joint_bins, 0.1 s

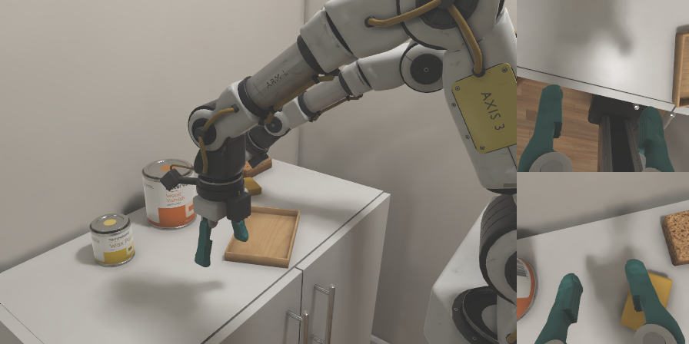R joints -19 54 -11 70 3 12 11, 701 -53 76, 70 6 -71, 6 -100 -2, 42. L joints 12 19 1 109 -1 52 -11, 446 253 109, 0 0 -100, 0 -100 0, 72. Torso joints 577. Camera 51 668 483, 57 -72 -40, -79 -62 0

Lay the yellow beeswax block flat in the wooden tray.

116 130 110 127 131 145 152 231 128 128 128 128 128 128 128 255 128
